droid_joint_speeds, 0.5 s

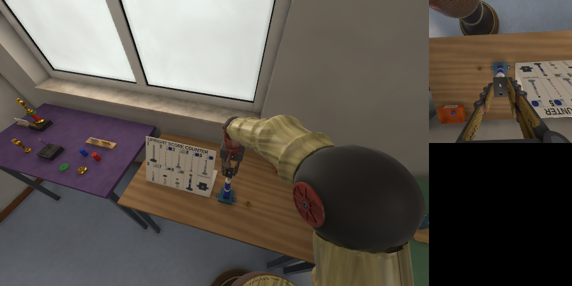R joints -42 9 28 93 0 50 29, 443 372 302, 0 0 -100, -23 97 0, 33. Torso joints 258. Camera 44 234 995, 56 31 -76, 48 -88 0

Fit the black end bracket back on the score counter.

[0.00, 0.01, 0.00, 0.00, 0.00, -0.01, 0.00, 0.64, 0.000]
